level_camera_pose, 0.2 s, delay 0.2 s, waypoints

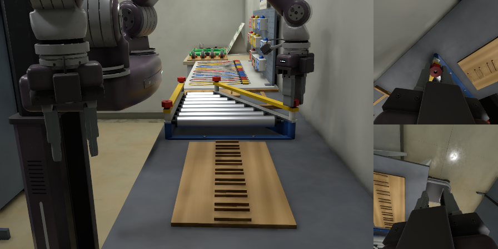R -169 178 502, 0 100 0, -95 0 -31, 40. L 277 219 945, 0 100 0, -81 0 -58, 29. Base. Camera 325, -1 28 96, 100 3 0
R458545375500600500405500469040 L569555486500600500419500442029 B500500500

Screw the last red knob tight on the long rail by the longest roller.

L569555486501600500405501468000
